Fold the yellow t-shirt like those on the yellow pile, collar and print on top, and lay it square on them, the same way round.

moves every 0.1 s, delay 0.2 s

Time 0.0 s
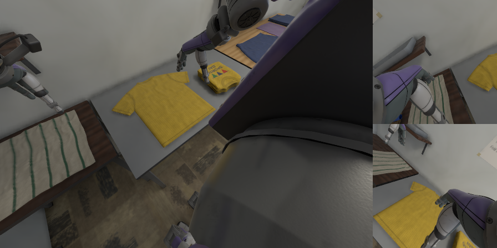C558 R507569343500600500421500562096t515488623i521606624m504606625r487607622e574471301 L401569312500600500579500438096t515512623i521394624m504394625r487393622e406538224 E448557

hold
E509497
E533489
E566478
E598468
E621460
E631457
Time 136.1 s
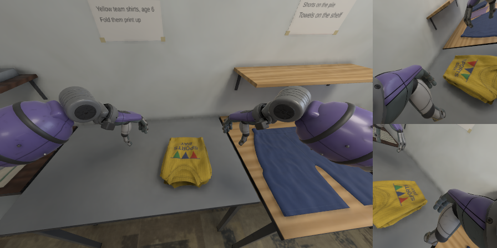C540 R548591336500600500450500587063t515508624i521586625m504586625r488586621e612560263 L453591335500600500450500413063t515492624i521415625m504414625r487414622e389557262 E500540

done
